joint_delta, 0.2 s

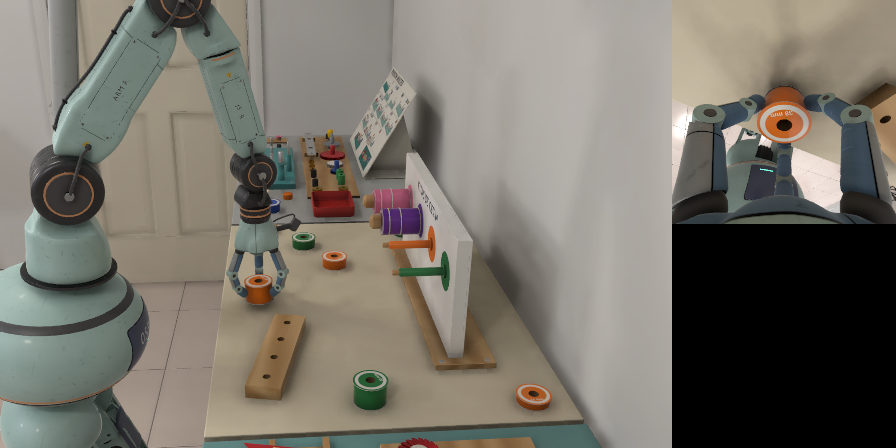R joints -17 23 137 -5 14 113, 309 102 40, 1 1 -100, -1 -100 -1, 51, tips 0 -33 146, 29 17 146, -29 17 146. Torso joints 306. Base. Camera 349 -1236 729, 8 92 -38, 100 -8 1

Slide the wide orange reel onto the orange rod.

R520479519534414461485t500512496i484491494m515492495 B500500500
